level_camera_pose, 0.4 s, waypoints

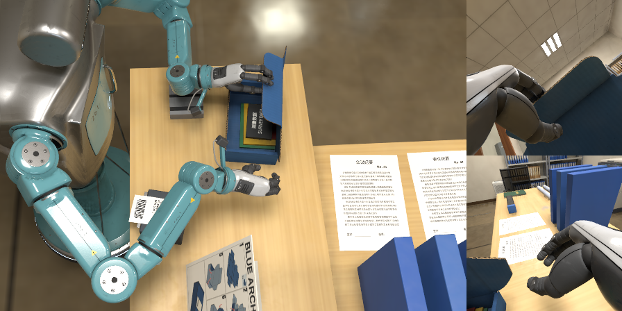R 161 1260 522, 38 71 59, 84 1 -54, 30, tips 15 24 124, 21 69 125, 4 70 125. L 158 1227 758, 93 37 -5, -37 93 2, 39, tips 15 -20 125, 21 -73 126, 4 -75 125. Base. Camera 1453, 6 91 41, 100 -6 0
R540815380538571559584501446030t500500500i500500500m500500500 L540807439593537495463593502039t500500500i500500500m500500500 B500500500

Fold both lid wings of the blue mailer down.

R540815381538571559584501446030 L532804447585552491447585498037i500502500m500502500
